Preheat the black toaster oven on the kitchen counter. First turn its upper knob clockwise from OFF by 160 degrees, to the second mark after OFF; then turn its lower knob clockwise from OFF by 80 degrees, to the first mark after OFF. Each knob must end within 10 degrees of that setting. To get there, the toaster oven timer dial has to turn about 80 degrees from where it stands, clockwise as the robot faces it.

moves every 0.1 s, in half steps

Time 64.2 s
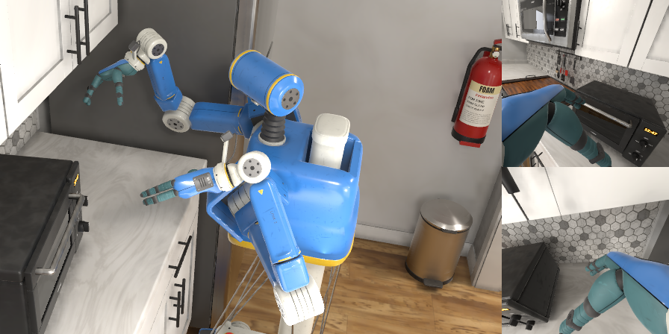C533 R411726678487568428410522537096t515488623i521606624m504606625e464762734 L468718561437560550567508574096t515512623i521394624m504394625e549759521

R504498502 L504496502
B497503500
B489510500
B478520500
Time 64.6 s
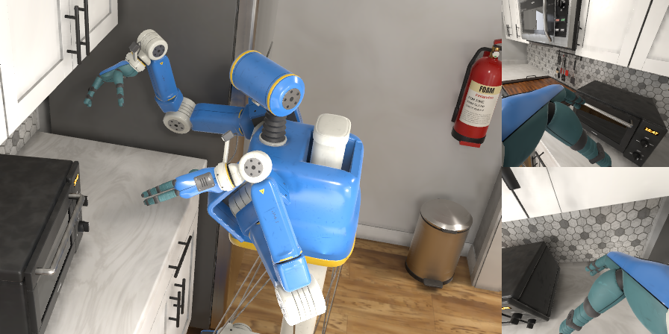C533 R412727677488567427410523537096t515488623i521606624m504606625e465762732 L469717559438560550567508574096t515512623i521394624m504394625e551759519

R509492489 L509500489 B468528500
B461535500
B457539500
B455540500
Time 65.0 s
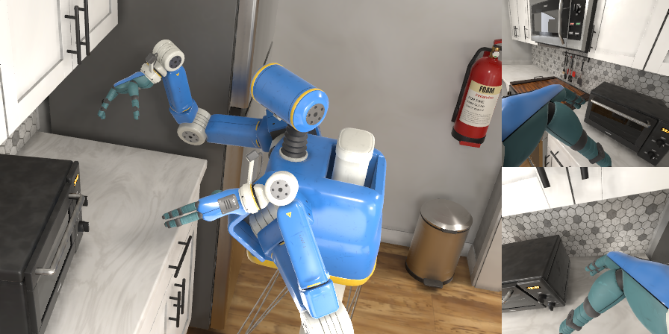C533 R427726655487568428410522537096t515488623i521606624m504606625e477762714 L484717538437560550567508574096t515512623i521394624m504394625e563760501

B457538500
B462533500
B470527500
B480517501
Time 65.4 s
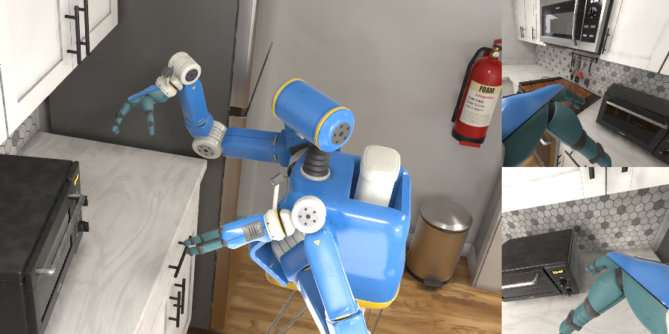C533 R439725637487568428410522537096t515488623i521606624m504606625e490762696 L496718520437559550567507574096t515512623i521394624m504394625e576759483

B490508501
hold
L497494516
hold
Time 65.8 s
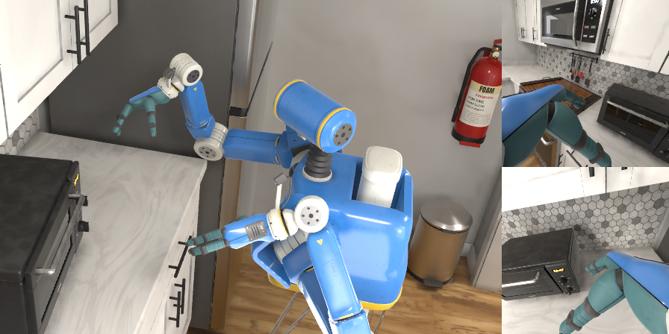C533 R439726639488568427410523537096t515488623i521606624m504606625e493762694 L496717522437560550567508574096t515512623i521394624m504394625e578758481

hold
hold
hold
hold
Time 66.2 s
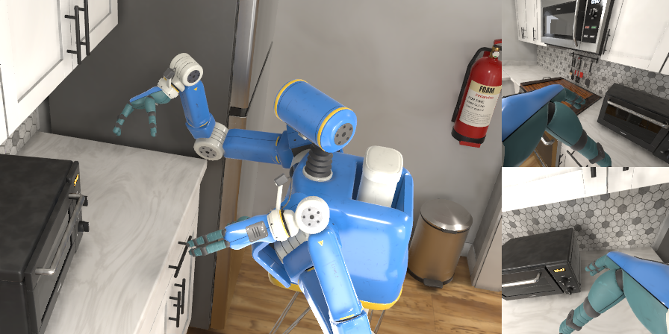C533 R440726637487568428410522537096t515488623i521606624m504606625e492762694 L497718520437560550566508574096t515512623i521394624m504394625e578759481

hold
hold
hold
R504516486498510505500t500503501i500497501m500496500e507514510
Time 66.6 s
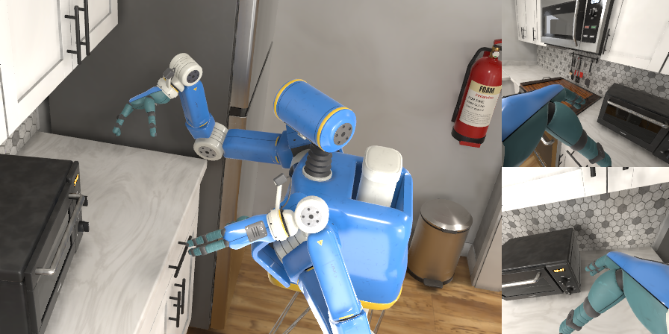C533 R439726637487568427410522537096t515488623i521606624m504606625e492762694 L496717520437560550566508574096t515512623i521394624m504394625e578759481

R503536469495522511500t500512501i500488501m500488500e514528517
R504558453494536517500m500488500e521530531
R501570444492544523500t500513500i500488500m500488500e522520534
R499578438488550525500t500511500i500490500m500488500e514508526
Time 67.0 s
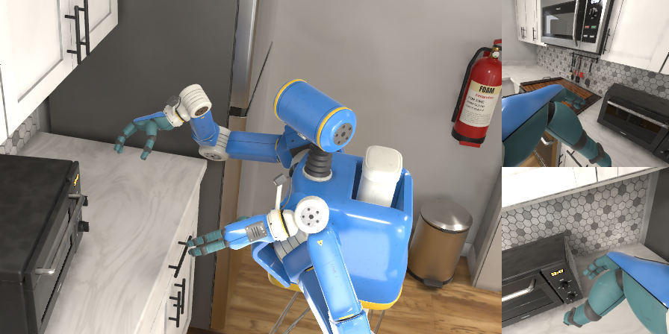C533 R438737629464563431418515556078t515500624i521593625m504594625e496767699 L496718520437560550567508574096t515512623i521394624m504394625e578759481

R498578437488554527500t500512500i500488500m500488500e499488506
R493576442488556527500t500514500i500489500m500488500e484474482
R488570444488556527500t500512500i500489500m500488500e470456455
R484564449487556529500t500510500i500489500m500488500e460414442
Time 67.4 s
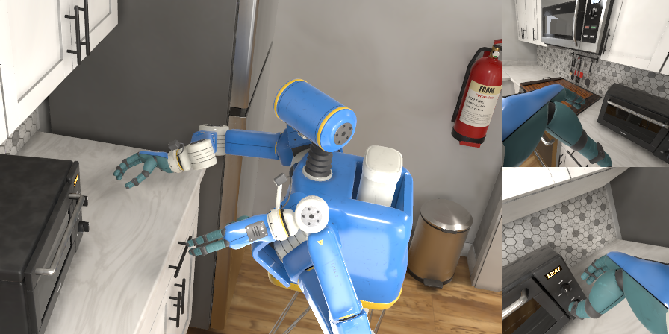C533 R435754616426544450447506585046t515517624i521578626m504577625e493762696 L496718520437560550566508574096t515512623i521394624m504394625e578759481

R480556458487556529500t500501500i500497500m500499500e459396422
R476546470488556527500t501514497i500490498m500495498e464416396
R476542471488554525500t500503500i500497500m500497500e473414376
R477534478490548522500t500503500m500496500e487400373
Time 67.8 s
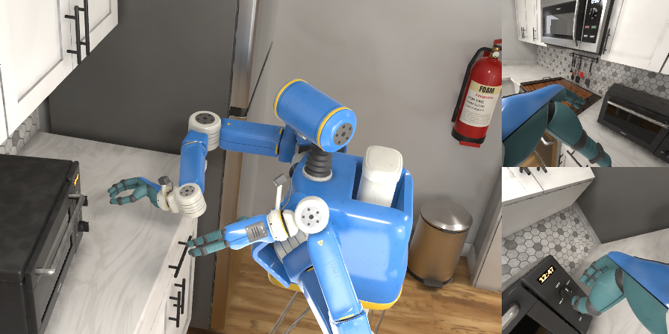C533 R429762610407527476477506597030t516525623i521569625m504572624e486744677 L496718520437560550566508574096t515512623i521394624m504394625e578759481

R475522487491544520500t500509499i500493499m500496500e500408379
R478516495493534515500t500499500i500501500m500500501e506456410
R480508500495522511500e504490443
R488506503m500501500e502502472
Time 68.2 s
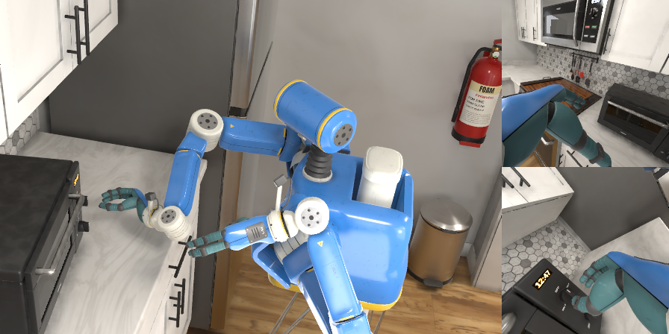C533 R423766609401513500501510600031t515525624i521570625m504571626e487732658 L496718520437560550566508574096t515512623i521394624m504394625e578759481

Rt500497501e500502489
R501498503498500499500
hold
hold
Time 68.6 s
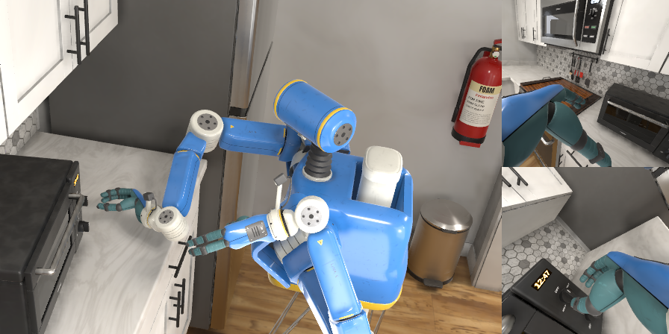C533 R423766609401514500502510599033t515523625i521571625m504571625e487732657 L496718520437560550566508574096t515512623i521394624m504394625e578759481

hold
hold
R505496502
R505494502
hold
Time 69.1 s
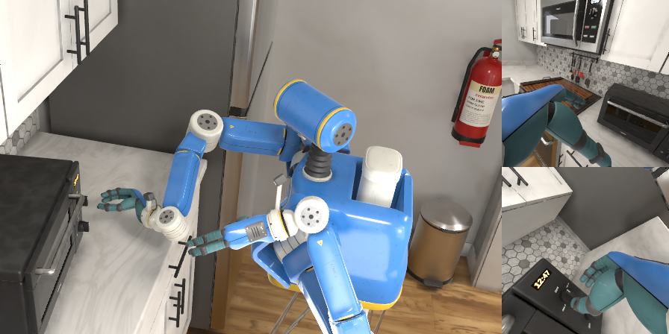C533 R423766609401514500502510599033t515523625i521571625m504571625e487732657 L496718520437560550567508574096t515512623i521394624m504394625e578759481

hold
hold
R485498504t500506500i500495500m500496500e503486488
R466500507e505480480
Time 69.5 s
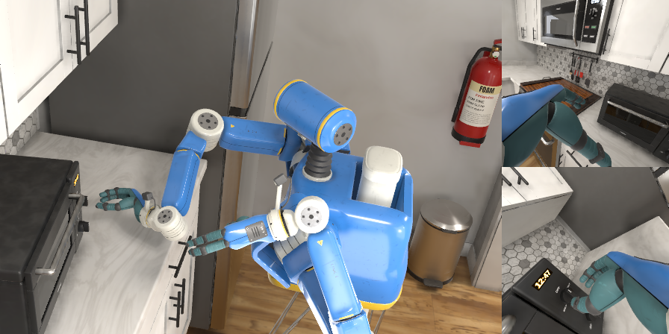C533 R421766609401514500502510599029t515525625i521569625m504569625e487731657 L496717520437560550566508574096t515512623i521394624m504394625e578759481

R457500507t500506500i500495500m500496500e505482478
R461500504t500505500i500495500m500496500e506484476
R472498505t500505500i500495500m500496500e505486478
R483496503t500504500i500495500m500496500e505488485
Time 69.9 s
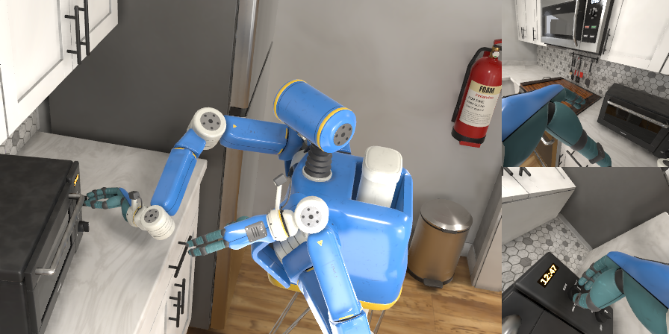C533 R413767610401514500502510599017t515532625i521563625m504564625e488727653 L496718520437560550566508574096t515512623i521394624m504394625e578759481

Rt500505500i500495500m500496500
Rt500505500i500495500m500496500
Rt500505500i500495500m500496500
Rt500505500i500500499m500501500
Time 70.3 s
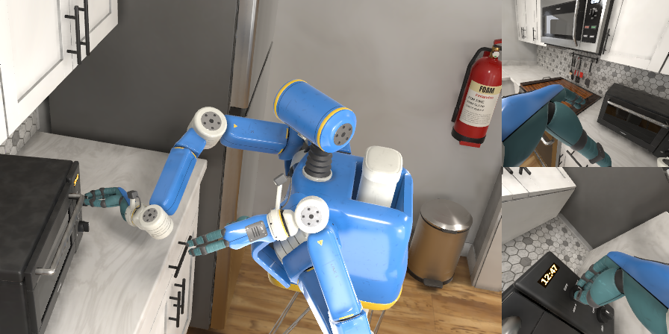C533 R413767610401514500502510599008t516537625i521558626m504561625e488727652 L496718520437560550567508574096t515512623i521394624m504394625e578759481

Rt500505500i500501500
Rt501513495i499490497m500495498
Rt503526488i499480492m500489496
Rt504535480i498472487m501485494
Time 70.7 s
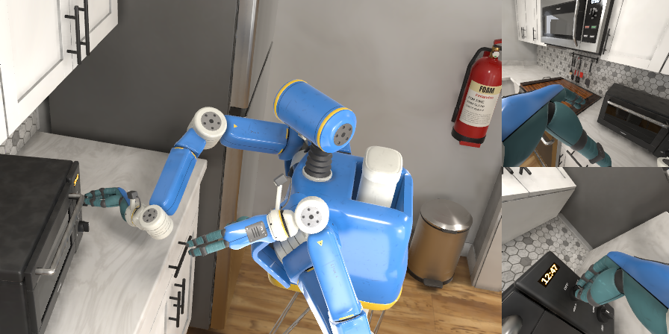C533 R412767610401514500502510599004t516540624i522558626m504560625e488727652 L496718520437560550566508574096t515512623i521394624m504394625e578759481

hold
R502496501493500501500
R502496501482500501500e504486502
R503496503467500500500t505534481
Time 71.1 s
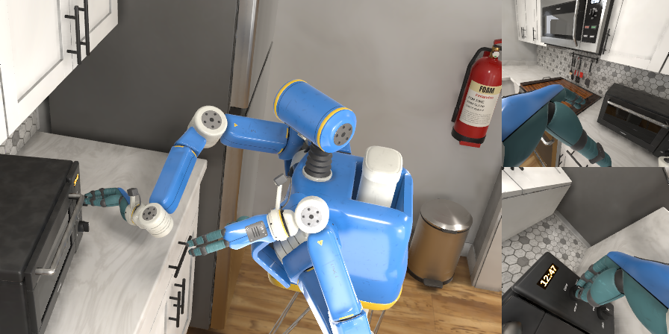C533 R412767610401514499502518598003t515540624i522557625m505560625e488726652 L496718520437560550567508574096t515512623i521394624m504394625e578759481

R503498503455500502500e499490526
R503498503445500501500
R503500503440500501500
R503502503436498501500t509536480i498478489m499485493
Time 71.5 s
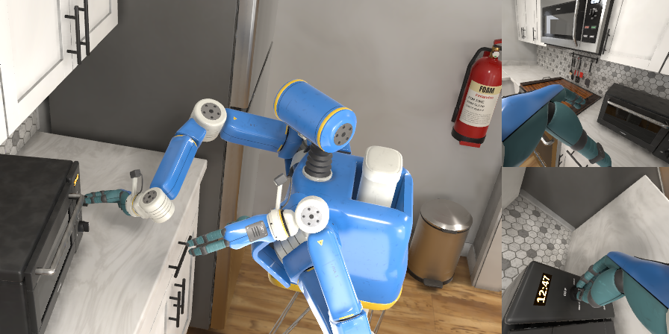C533 R412766611401512496502549587004t511539624i522554625m506562626e488725660 L497717520437560550567508574096t515512623i521394624m504394625e578759481

R504502502436498501500
R502504501436498501500
R503504499436500501500
R503504497436500501500t511536480
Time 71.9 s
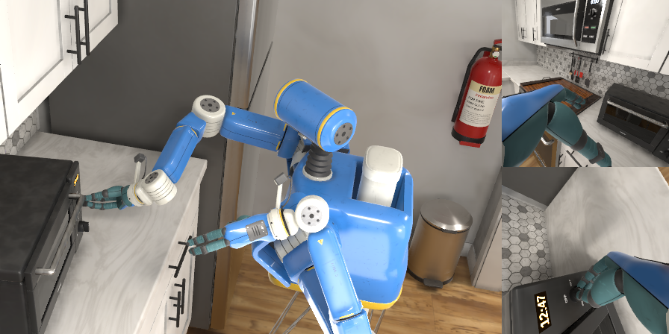C533 R412767612401508491501582557004t512539624i520555625m504561625e487729673 L497717521437560550567508574096t515512623i521394624m504394625e578759481

R502504495436498501500
R502504495435498503500
R502502495435498503500
R503502493435498503500
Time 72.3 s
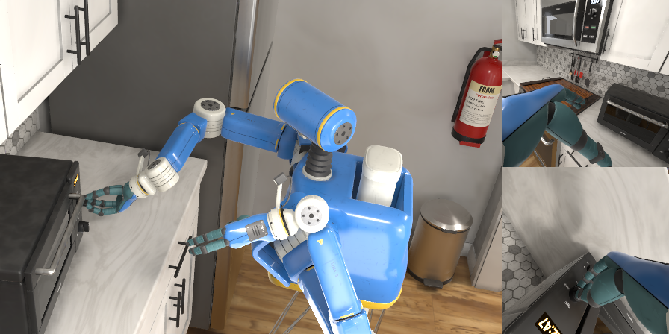C533 R412768612401501489500600509003t515539624i520557625m504559625e488737685 L496717521437560550567508574096t515512623i521394624m504394625e578759481

R503500493436498501500
R503500493436498501500i499475487m500488494
R502500490435498503500e519564546
R502500490434498505500e521570540
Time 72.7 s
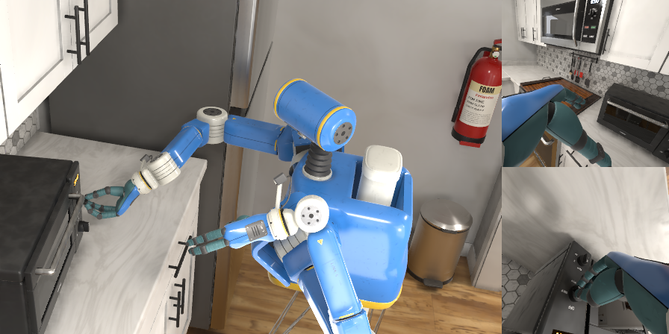C533 R412768612401496490500594465003t516539624i522556625m504559625e491749695 L496717521437560550567508574096t515512623i521394624m504394625e578759481

R502498490435498503500e524576535
R502498490435498503500e526590525
R502498490435498503500e530600516
R502496490435498503500
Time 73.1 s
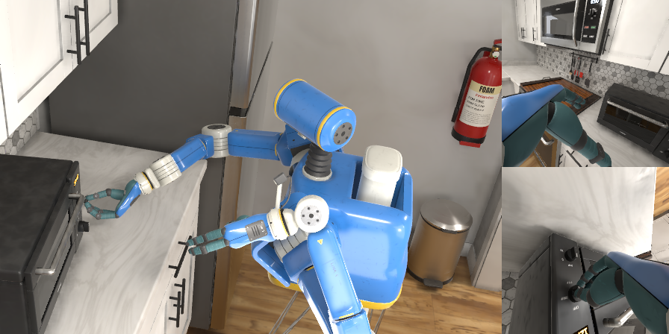C533 R412769612401491493499569427003t517539624i522556625m504558624e497766701 L496717521437560550567508574096t515512623i521394624m504394625e578759481

R502496490437498504500
R502496490438500505500
R502494490446500504500
R502494490456500504500
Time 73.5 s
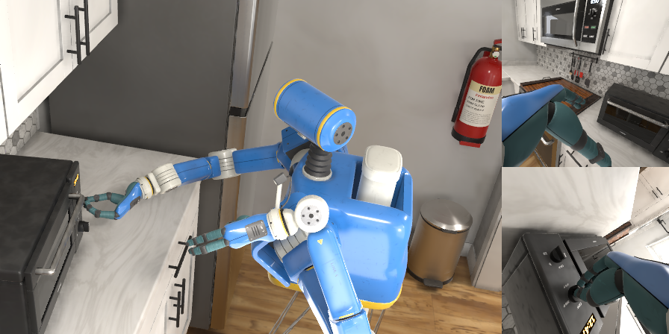C533 R412769611401488498498534406003t518539624i522557626m504557624e504786699 L496717521437560550567508574096t515512623i521394624m504394625e578759481

R504494491470500504500t504536480m501491496e530568463
R503494493480498504500e522550466
R503492493490498502500
R503492493
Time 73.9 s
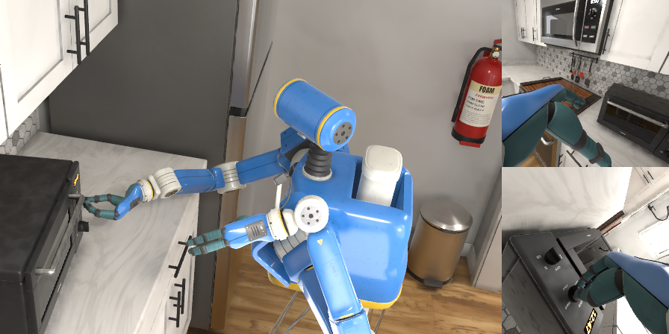C533 R412769611401487499498523403003t516539624i522556625m504558624e509796694 L496717521437560550567508574096t515512623i521394624m504394625e578759481

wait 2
Rt502520492i498487495m500495498
R505492494t500499500i500499500m500499500e503512488
R512492492t500498500i500502500m500502500e507518484
R519492493501500503500t500497500i501504500m500504500e508518486
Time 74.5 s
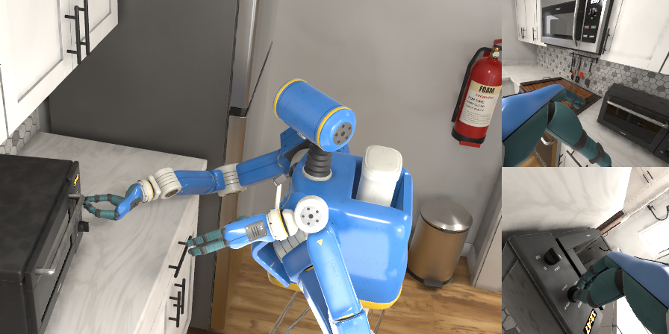C533 R413769611401487499498523403006t517536625i522557626m504559625e510798692 L496718521437560550566508574096t515512623i521394624m504394625e578759481

R526494496510500502500t499490499i500511499m500511500e504506500
R529498500520500500500t499485499i500513500m500511501e496488514
R527500503536500499500t499489500i499510500
R526502505552500497500
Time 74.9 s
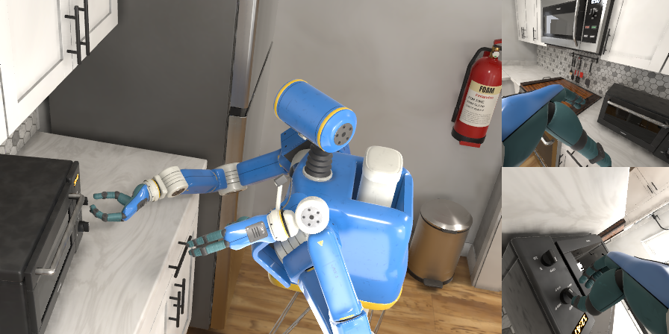C533 R418769610401487497498536407031t516523624i522569625m504570625e509796695 L497718520437560550566508574096t515512623i521394624m504394625e578759481

R524506506565500497500
R520510505575500499500t500501500e451398526
R515514505580500499500e448390514
R511516505580500499500e452398496
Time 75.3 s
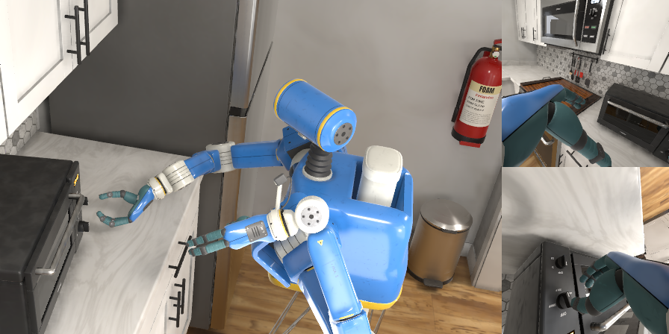C533 R422771610401490491498576436032t516523624i521570625m504571625e500777700 L496718520437560550566508574096t515512623i521394624m504394625e578759481

R509520504579500496500e457414478
R507520503576502497500e461424465
R506522501576502497500
R506524501579500496500
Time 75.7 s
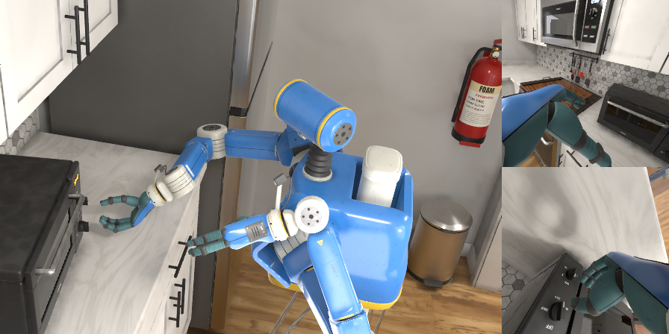C533 R423777611401497488499599486032t516523624i521570625m504571625e492761694 L496718520437560550566508574096t515512623i521394624m504394625e578759481

R504524502579500496500
R502524501578500498500
R503524499578500498500e478440428
R503524497578500498500e480418414 Le500500500
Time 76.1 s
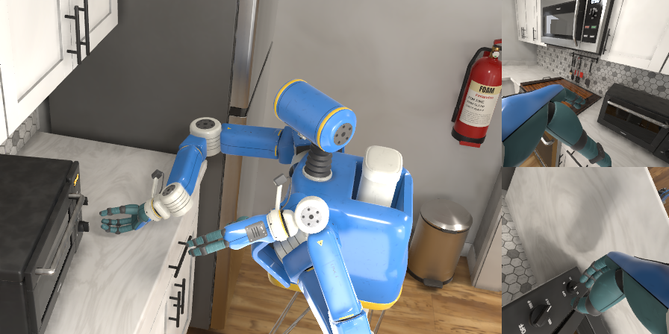C533 R423783610401505488500591540032t516523624i521570625m504571625e487750681 L496718520437560550566508574096t515512623i521394624m504394625e578759481

R503520499578502498500e487410402
R500516500578502498500e494438396
R499514497578502498500e502458398
R496514498576500497500e508472400
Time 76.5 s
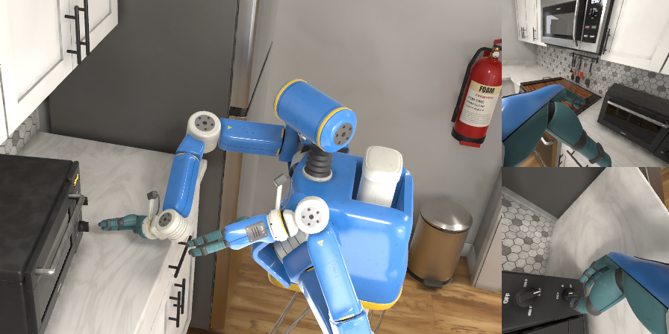C533 R423787610401511494501556583032t516523624i521570625m504571625e486736661 L496718520437560550566508574096t515512623i521394624m504394625e578759481

R496508500569500498500
R496502500558500498500
R496500500543502498500
R496498500529502500500
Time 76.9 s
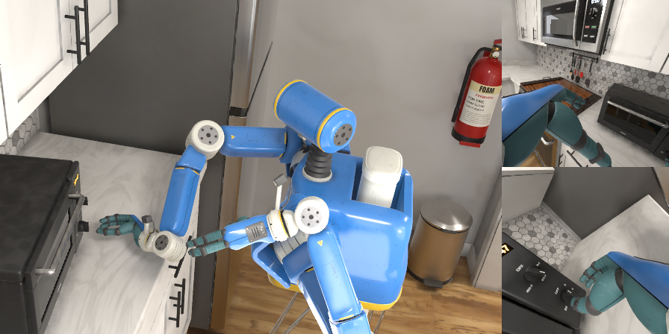C533 R421789610401513499501519598032t516523624i521570625m504571625e488735648 L496718520437560550566508574096t515512623i521394624m504394625e578759481

R497498501513500500500
hold
hold
hold
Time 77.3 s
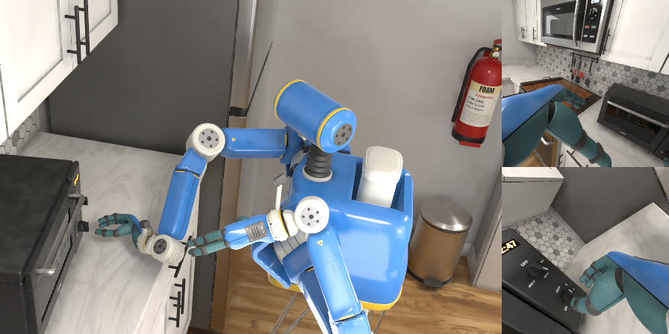C533 R420789610401514500502510599032t516523624i521570625m504571625e488736646 L496718520437560550566508574096t515512623i521394624m504394625e578759481

R490498502t499505500i500495500m500495500
R475498502
R468498503m500495500e497522501
R472496503t500504500i500495500m500495500e497524507
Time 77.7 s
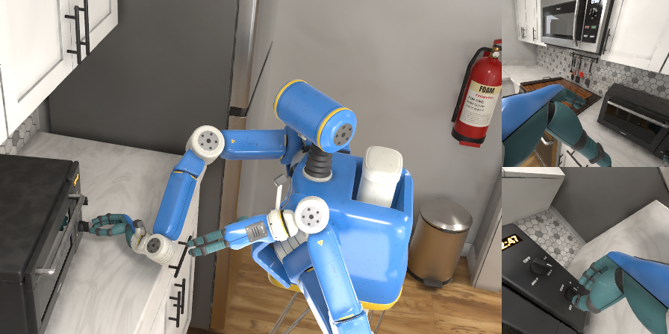C533 R415789610401514501502510599023t515528624i521565625m504566625e488737646 L496718520437560550566508574096t515512623i521394624m504394625e578759481

R479496503t500504500i500495500m500495500e498520505
R488496501t500504500i500495500m500495500
R497496501t500504500i500495500m500495500
Rt500504500i500495500m500497500
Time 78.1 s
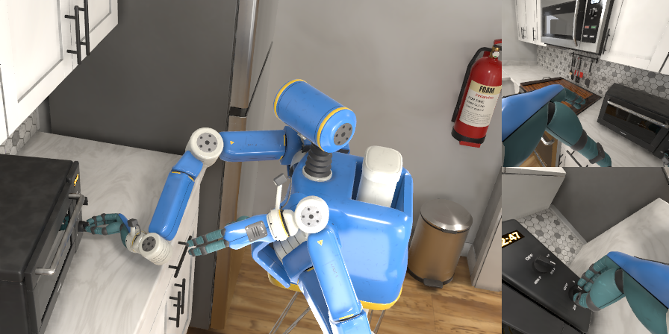C533 R413789610401514500502511599014t515532624i521560625m504561626e487740647 L496718520437560550566508574096t515512623i521394624m504394625e578759481

Rt500504500i500495500m500500499
Rt500504500i500499500m500500499
Rt500505500
Rt500505500i500501499
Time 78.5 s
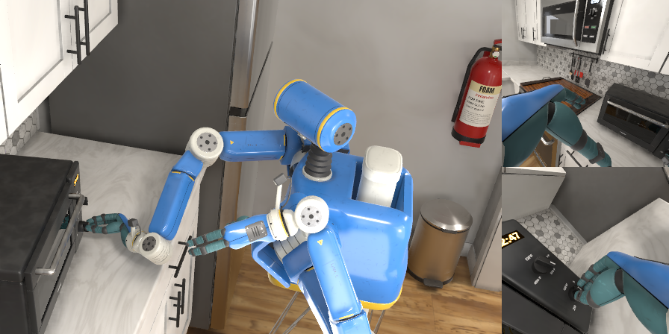C533 R413789610401514500502511599008t515537625i521559626m504561625e487740647 L496718520437560550567508574096t515512623i521394624m504394625e578759481

Rt500505500
Rt501506498i499492498m500497499
Rt502520491i499482494m500492497
R501498503493500501500t504531483i498474489m501487494
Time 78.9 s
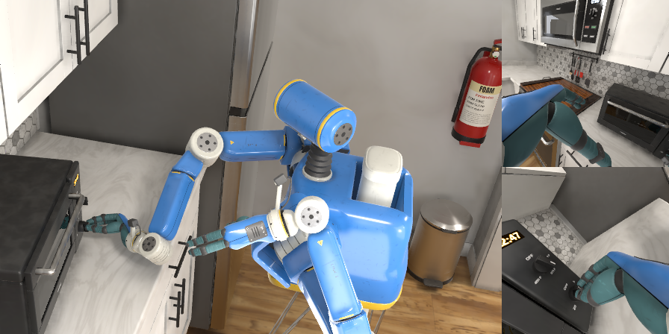C533 R413789610401514500502511599005t515539624i522558626m504560625e487740647 L496718520437560550566508574096t515512623i521394624m504394625e578759481

R501498503482500501500t505534481i498474487m501487494
R503498503467500500500t505534481i497474487m501487494
R503498503453500501500
R500500504444500503500i497476488
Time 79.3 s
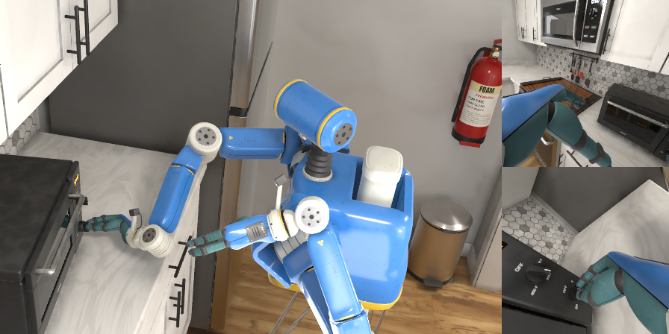C533 R413789610401513497502535594003t513540624i522555625m505561625e487739652 L497718520437560550567508574096t515512623i521394624m504394625e578759481

R500500504436500501500t508535481
R501502503434500501500i497478489m499484493
R501504503431500502500
R502504501433500502500
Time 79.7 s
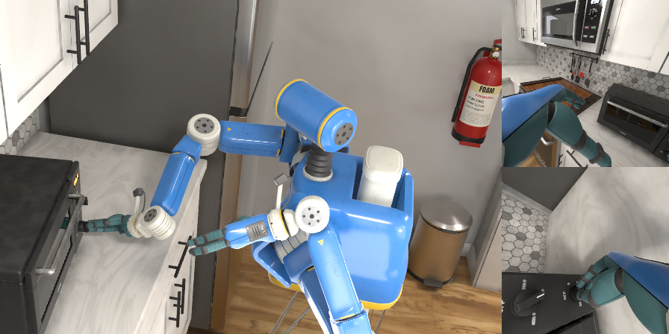C533 R413789611401510493502569572003t512540624i522554625m504562625e485740665 L497717521437560550567508574096t515512623i521394624m504394625e578759481

R500504500433498502500
R501504498431498502500t510535481
R502504496431498502500
R500504496437500502500
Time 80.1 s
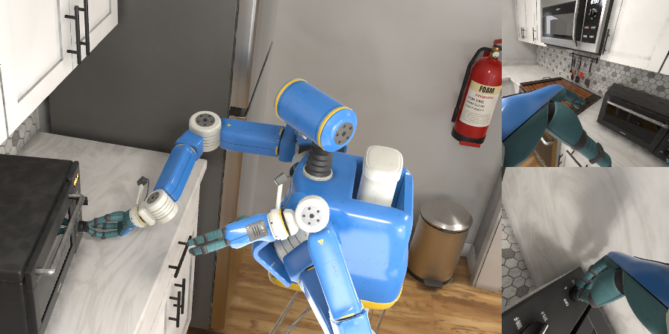C533 R413790612401504489501596528003t512539624i522555625m504561625e486745679 L497717521437560550567508574096t515512623i521394624m504394625e578759481

R501504494445500501500
R501502494453498501500t511535481
R501502492464498501500
R501500492478498501500
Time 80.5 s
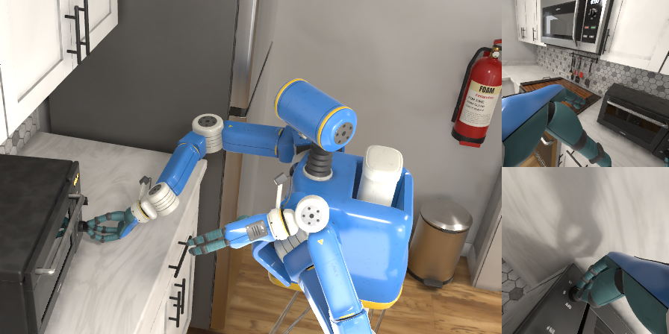C533 R413790612401500489500600501003t513539624i522555625m504561625e489752688 L497717521437560550567508574096t515512623i521394624m504394625e578759481

hold
hold
R500498491493498501500
R500498491488498501500
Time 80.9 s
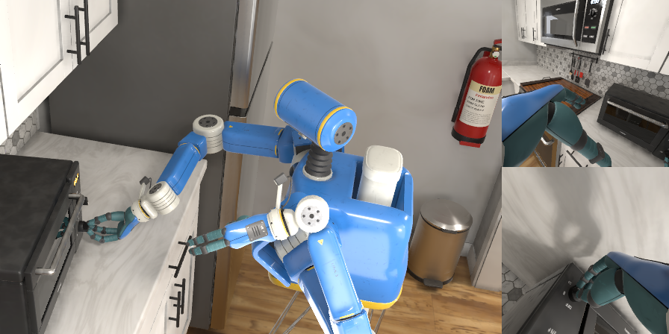C533 R413790612401499489500600494003t514539624i522555625m504560625e490754690 L497717521437560550567508574096t515512623i521394624m504394625e578759481

R501498492487500500500t510536480m501486493
R500498491488500501500
hold
R501498494497498501500
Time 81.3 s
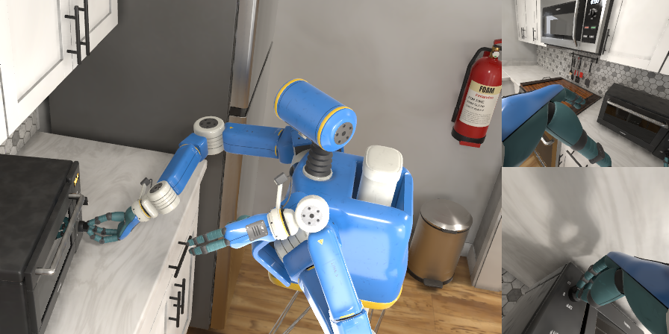C533 R413790612401498489499599488003t514539624i522555625m504560625e490756691 L497717521437560550566508574096t515512623i521394624m504394625e578759481

hold
hold
R501496492t506519492i498488495m500493497
Rt499500500i500499500m500499500
R509498491t500498500i500502500m500502500
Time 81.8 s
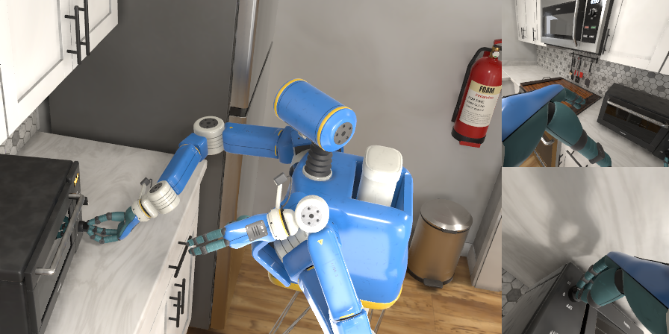C533 R413790612401498489500599488006t514537624i522556626m504561625e490756691 L496717521437560550566508574096t515512623i521394624m504394625e578759481

R518496490t500496500i501504500m500505500
R534494493t501489500i500511500m500511500
R550490501t501477500i500523500m500521500e504492515
R569482503t501471500i499527500m500526500
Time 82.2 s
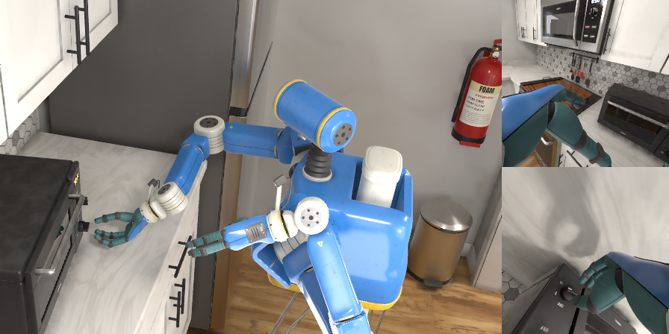C533 R420789610401498488500599488036t514523625i522572626m504576625e491756693 L496718520437560550566508574096t515512623i521394624m504394625e578759481

R580474503i499522500m500517500
R577470500
R566470499
R548474500
